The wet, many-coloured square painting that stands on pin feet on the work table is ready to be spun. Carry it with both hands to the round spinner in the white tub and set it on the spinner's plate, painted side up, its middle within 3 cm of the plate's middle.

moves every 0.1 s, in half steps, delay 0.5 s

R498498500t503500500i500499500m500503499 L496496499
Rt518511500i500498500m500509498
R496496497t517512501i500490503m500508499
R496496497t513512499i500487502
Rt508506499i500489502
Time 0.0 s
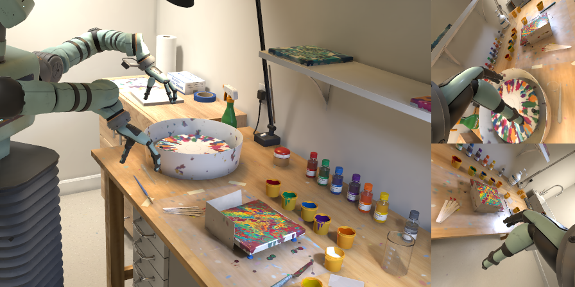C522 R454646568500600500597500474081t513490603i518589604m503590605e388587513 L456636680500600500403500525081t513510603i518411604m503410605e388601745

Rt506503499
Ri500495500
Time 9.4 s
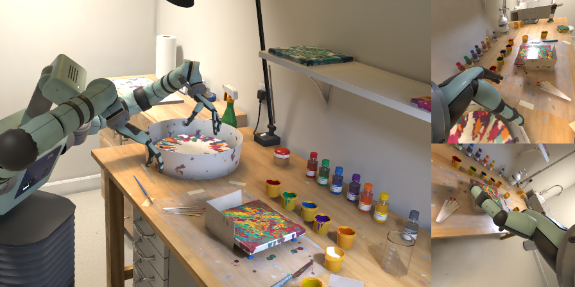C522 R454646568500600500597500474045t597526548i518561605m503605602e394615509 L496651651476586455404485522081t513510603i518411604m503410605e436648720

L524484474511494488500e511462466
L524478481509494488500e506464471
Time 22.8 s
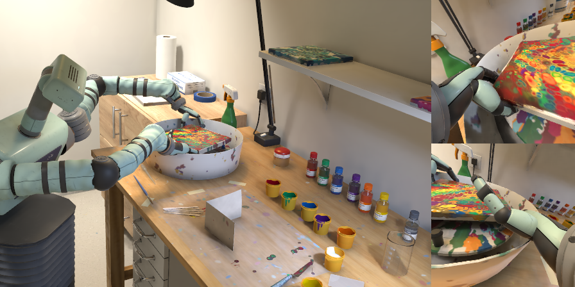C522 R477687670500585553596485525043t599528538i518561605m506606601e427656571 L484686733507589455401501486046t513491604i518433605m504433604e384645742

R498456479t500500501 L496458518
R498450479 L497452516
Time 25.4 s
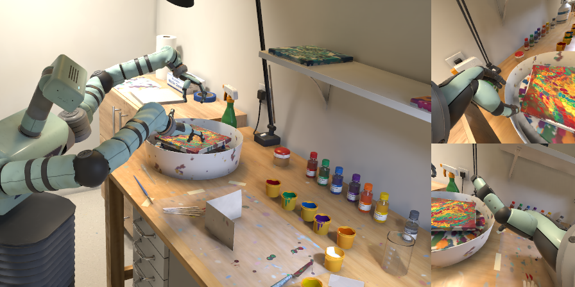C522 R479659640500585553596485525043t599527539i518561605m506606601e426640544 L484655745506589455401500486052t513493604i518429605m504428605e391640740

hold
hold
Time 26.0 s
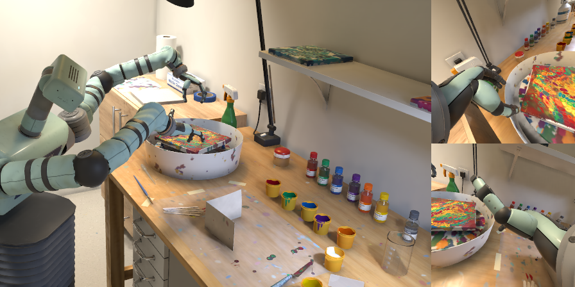C522 R479659640500585553596485525044t599527539i518561605m506606601e426640544 L484655745506589455401500486052t513493604i518429605m504428605e391640740

Rt500500501
Rt500501501
hold
Rt500500499
hold
hold
Rt500500501
hold
hold
Rt500500499
hold
Rt500499499
Rt500500501
hold
hold
Rt500500499
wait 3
Rt500500501
done
